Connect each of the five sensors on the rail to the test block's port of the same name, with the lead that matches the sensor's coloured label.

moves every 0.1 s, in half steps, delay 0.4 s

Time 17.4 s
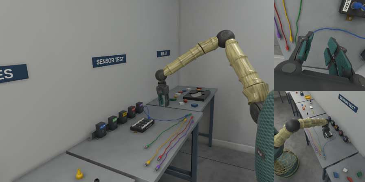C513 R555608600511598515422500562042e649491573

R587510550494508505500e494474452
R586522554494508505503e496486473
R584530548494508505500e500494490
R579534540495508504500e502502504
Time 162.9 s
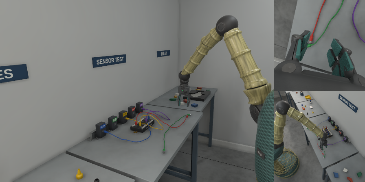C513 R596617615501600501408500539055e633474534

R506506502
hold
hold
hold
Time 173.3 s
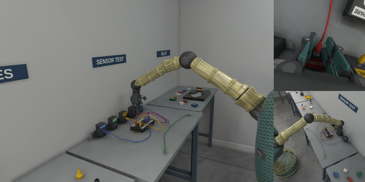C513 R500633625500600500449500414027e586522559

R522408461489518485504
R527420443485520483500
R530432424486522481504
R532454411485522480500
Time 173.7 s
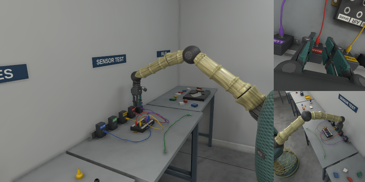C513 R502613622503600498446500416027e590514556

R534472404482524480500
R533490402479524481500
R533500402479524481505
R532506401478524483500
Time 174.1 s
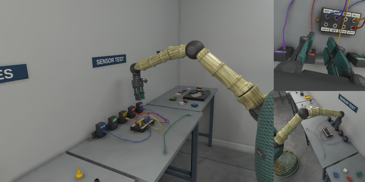C513 R508597609514598488434500425033e593506548

R531506402477524484500
R530504404477526484500e509482480
R528506406477526484505e510482482
R528508406475524487500e517482490
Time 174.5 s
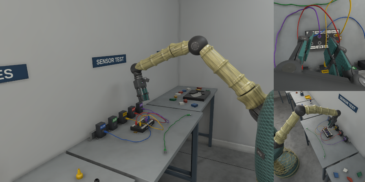C513 R515595588523593471421500438038e595500541

R531506405474524489500
R530504407474526489500
R528504406474526489505
R530508404474524492500
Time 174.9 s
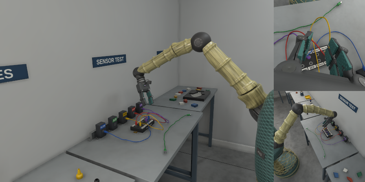C513 R521596567525584451411500454043e597495536

R528512403473524494500
R530516404473524494500e522486503
R528524406473524494504
R528534406473524496500
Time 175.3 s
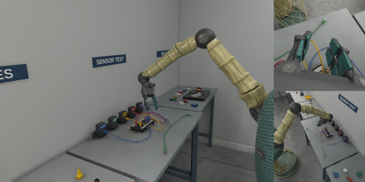C513 R527597546520571432404500472048e603490535

R528544410475524497500
R526554416477524499500e502514533
R524564422478522500504e490524539
R521566434480518501500e483534546
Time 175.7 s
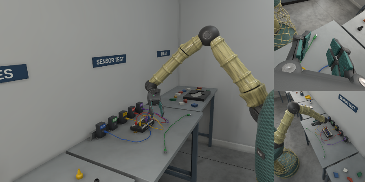C513 R533601525509556417401500489052e608487535

R516564448483516500500e478538546
R514554461490512500500e479534534
R509540472494506501500e481526521
R506522485
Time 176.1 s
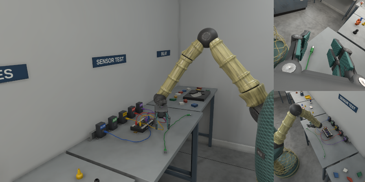C513 R538613507495541409400500506056e609489542

R503510492
hold
hold
R500500500
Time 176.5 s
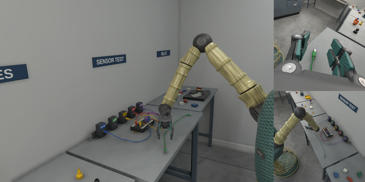C513 R541624499488534407401500513056e605497550

hold
hold
hold
hold
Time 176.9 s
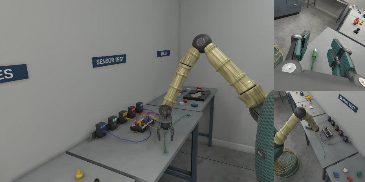C513 R541624499488534407401500513056e604497550

hold
hold
hold
R499516487500498500478
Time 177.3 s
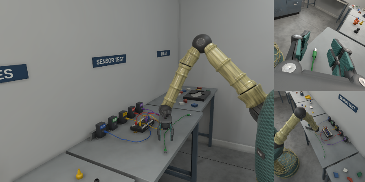C513 R541624499488534407401500513056e604497550

R497534476500498500472
R496546478500498500500
R499548484
R501538491
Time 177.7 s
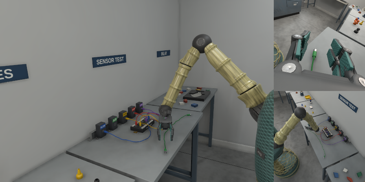C513 R541625499488534407401500513056e604497550

R502528497e478518500
R501518498e485512497
R498510499
R500504500
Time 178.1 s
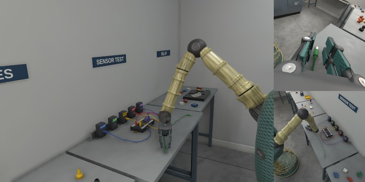C513 R540634494489534406401500511028e597504551

hold
R501500498500500500472
hold
hold
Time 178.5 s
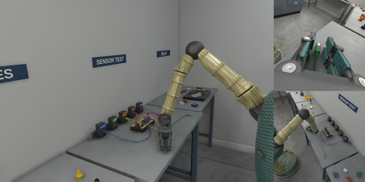C513 R540638494489534407401500511028e594507552

hold
hold
hold
hold
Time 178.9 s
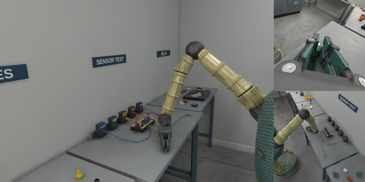C513 R540638494489534406401500511013e594507552

R498466506
R494432513506500499500
R495410518516502499500e560416444
R494402520524506497500e572402416
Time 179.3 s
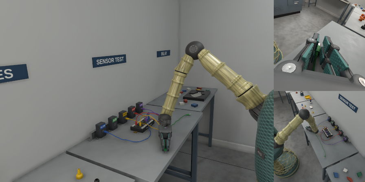C513 R540638494489534406401500511013e594507552

R489400524529508496500e576402399
R485404533532510495500e571412389
R482414544535510495500
R478422553536510493500
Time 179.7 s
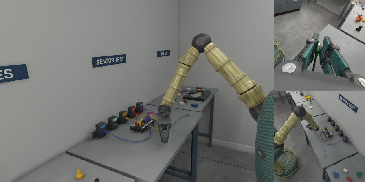C513 R539623498488541410401500513013e602496546

R475436561534510492500
R472450568534508492500
R469464573534508492500e489496420
R468474575533510491500e476506425
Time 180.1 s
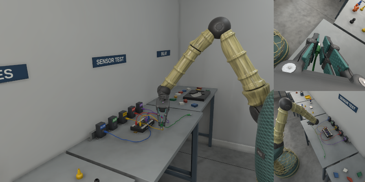C513 R536603506484563424402500520013e617477523

R468482578534510489500
R469490581536510490500
R466494581536510490500
R467496579535510488500
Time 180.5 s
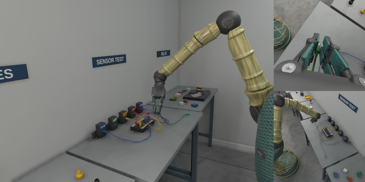C513 R530593522484581444404500527013e620473504

R467498579535510488500
R468502582535510488500e435542458
R468508585533510487500e429550466
R467518584533508487500
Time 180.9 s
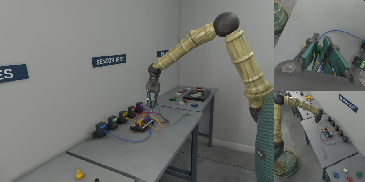C513 R524590540488594467406500534013e612476492

R466532581533508487500
R468546578535510485500
R471566570533510484500
R476584559532510485500
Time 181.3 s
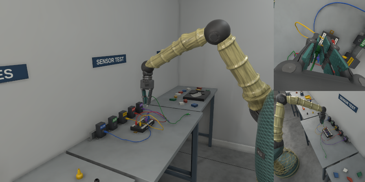C513 R517591559497600491409501541013e599485484

R485590543529508486500
R491586528523506487500
R495570514516504491500
R497554508
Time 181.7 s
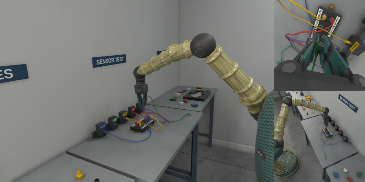C513 R511602575509598515412501548013e582500481

R499532504
hold
R501502498
hold
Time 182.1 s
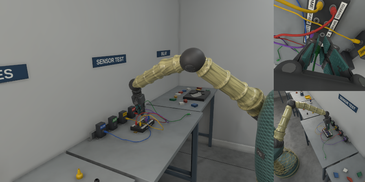C513 R509618581518594528414500552013e569516477

hold
hold
R500500500
hold
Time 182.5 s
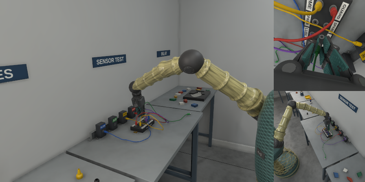C513 R509621581517594528414500551013e568518478

R500502500
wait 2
R500498500
hold
R500502500
R495514504
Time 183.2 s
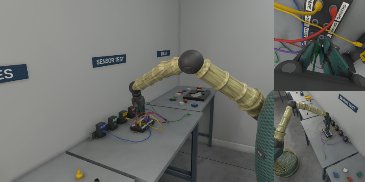C513 R509621581517594528414500551013e567518478

R490526508
R492528509e485522504
R495522504e488518499
R498514499e494510498
R501512498e497506501
R500514500e497504501
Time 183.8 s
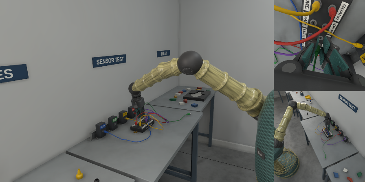C513 R508624582518594528414500552013e566520479

R500514500e496506502
R500512500e497506501
R500514500e497506501
R500518500e496506502
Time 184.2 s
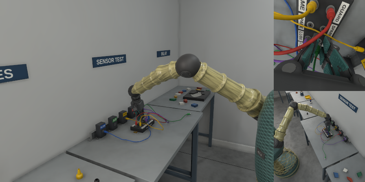C513 R507628583517594528414500551013e564523479

R500522500e495506504
R500524500e495506507
R499528502e496506509
Re498504511
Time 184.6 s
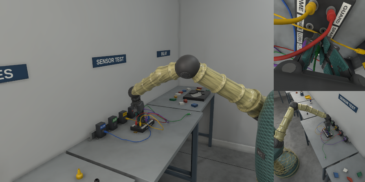C513 R507630583518594529414500552013e563524479

hold
hold
hold
R500508500
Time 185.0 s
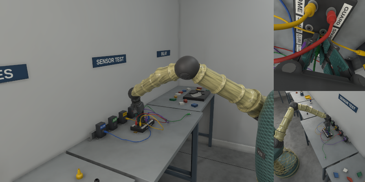C513 R507632583518594530414500551013e563525479

R500498500
R500496500
hold
hold
R500496500502500501510
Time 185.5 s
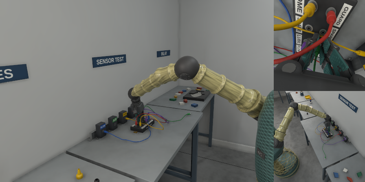C513 R507632583518594530414500551013e563525479

R500496500502500501509
hold
hold
hold
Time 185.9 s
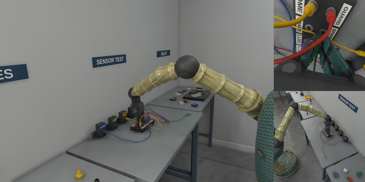C513 R507632583517594528414500552013e563524480

hold
hold
hold
R496470492
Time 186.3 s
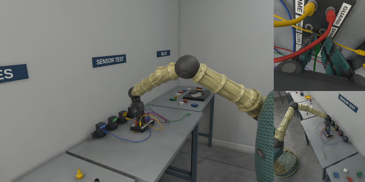C513 R507631583517594529414500552022e563524479

R492436483
R493412478
R497404479497504501503
R507402486494508501500
R524404497494510501503
R549418514495510504500
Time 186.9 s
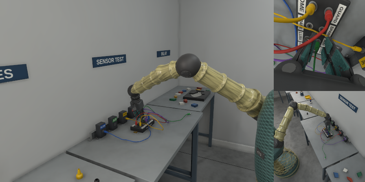C513 R506625581517594529414500551022e565521478

R570438529495512504503
R583466542493512503500
R588486548493512503500
R590500552495514504503e524470529
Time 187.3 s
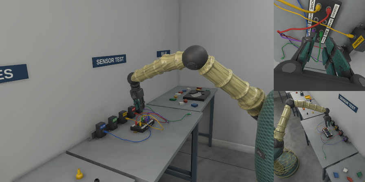C513 R508603578517595526417500556027e572512475

R590504549495514504506e522474532
R589506551494514505500e522474539
R590506552494516505503e526472544
R592508553495516504500e526472547
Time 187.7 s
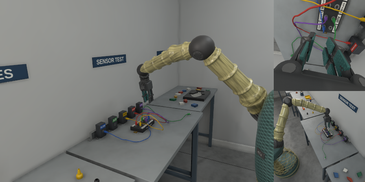C513 R525595586516597520422500563030e581501480

R590506552495514504503e528474548
R589506551494514505500
R590508552495514507503
R589510551497514505500
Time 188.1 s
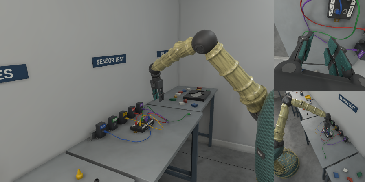C513 R545596597514598514430500571039e586495488

R587512550497514505503
R587520550497514505500
R588528548495514507503
R585538546497514505500
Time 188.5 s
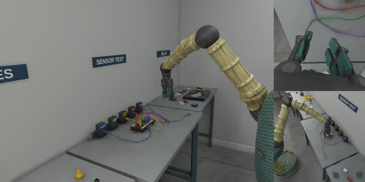C513 R565598609510599508438500578045e594489500

R579548544497514505500
R572558540497512505503
R567566536497510505504
R557566530499510504500
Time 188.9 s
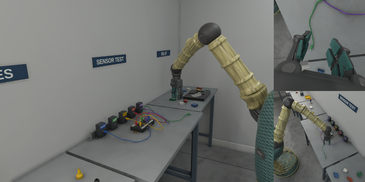C513 R585602619506600504447500585052e602485514

R547564523501510503500
R533552515499506502500
R522538510
R511520505
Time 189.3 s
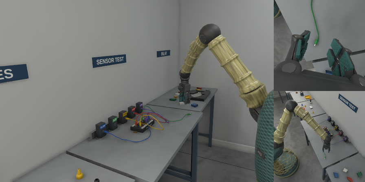C513 R601615628502600500455501589055e608485531

R504506501
hold
hold
hold
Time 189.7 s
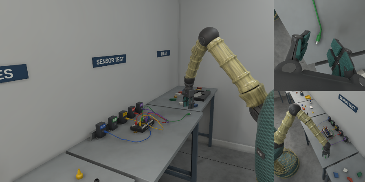C513 R609627632500600499459501591055e611488542

R495518497500502500479
R492538494502502501473
R492548494500502500500
R496546495500502500500
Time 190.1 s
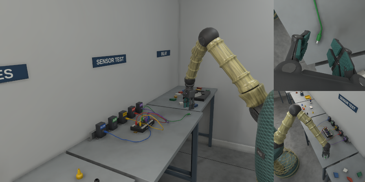C513 R610628633500600500459500591055e611489543

R498536496
R499524497
R501514498
R500508500
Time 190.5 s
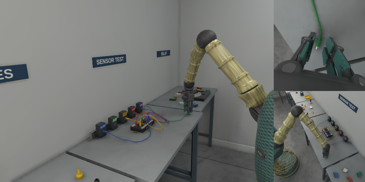C513 R609636632500600500461501592028e609491546

R500504500
hold
hold
R499498497500500500471
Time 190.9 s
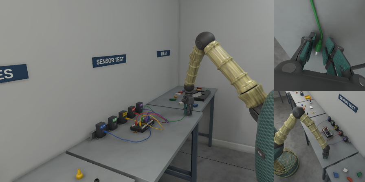C513 R609641631500600500461500592028e609494550

hold
hold
hold
hold
hold
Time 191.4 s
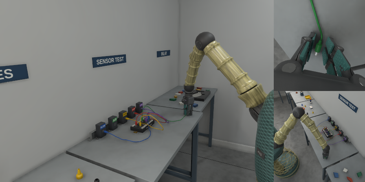C513 R608642632500600500461500592027e609494550

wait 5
R501498498
hold
hold
hold
R493464495
R485430490500498500500
R481406485500488500500
R478396483500476500500
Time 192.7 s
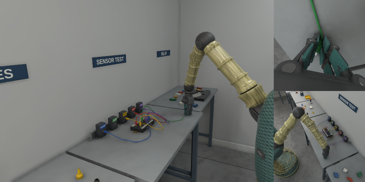C513 R609642631500600500461500592013e609494550

R471396478500468500500
R466404475498464499500
R461412468498464499500
R457418463500464500500
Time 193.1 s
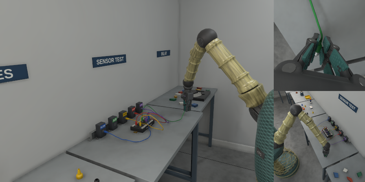C513 R606629630500600500457500590013e610489541

R455426457500462500500
R452436453500462500500
R446446451500464500500
R446454448500464500500
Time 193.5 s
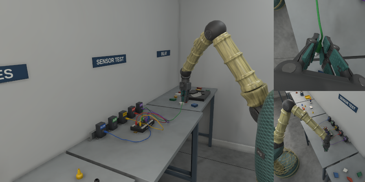C513 R598607625500600500435500576013e616480527

R445460445498464499500
R445464445498464499500
R445468445499462502500
R446470444499462502500
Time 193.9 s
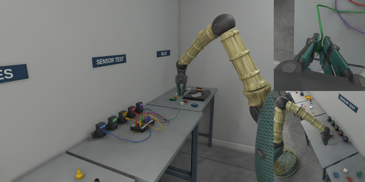C513 R587593615500600501416500555013e621474516

R446468444499464502500
R445468445500464500500
R445472445500464500500
R446474444500464500500
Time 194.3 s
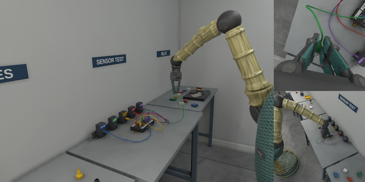C513 R575585603501600500404500528013e624471508

R445478443499462502500
R443482442499462502500
R441488440498464499500
R440494439498464499500
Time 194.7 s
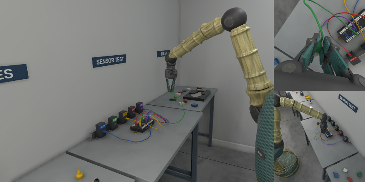C513 R563578591500600500400500501013e627470503

R438502438499464502500
R438508438499462502500
R438514438500462500500
R436522437500464500500e473510496
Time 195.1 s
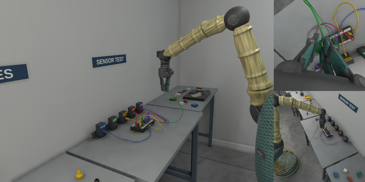C513 R550574579501600500404501472013e628469500

R435532436499464502500e468514497
R434540438499464502500e465516505
R431548445499464502500
R425556454500464500500
